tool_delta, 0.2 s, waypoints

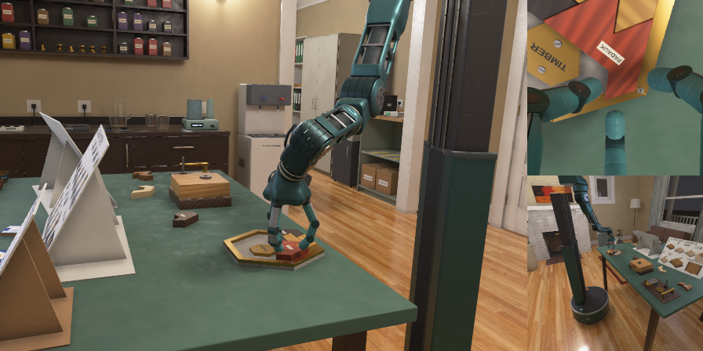R 54 332 923, -2 100 3, 49 4 -87, 39, tips 0 -22 153, 34 20 153, -19 11 153. Base. Camera 386, 1 20 98, 100 -3 0

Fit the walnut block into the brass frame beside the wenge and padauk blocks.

R513491472499500494499t500500500i500500500m500500500 B500500500
